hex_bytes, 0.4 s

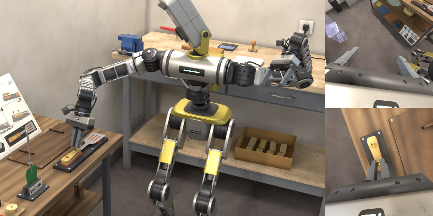R -324 891 1586, -19 92 -33, -86 0 50, 12. L 458 621 1646, -52 68 -52, -42 32 85, 110. Base. Camera 960, 1 41 91, 100 -3 0

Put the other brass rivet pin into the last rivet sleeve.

7E87FE83D800800800FFF800800800800800800000800800800
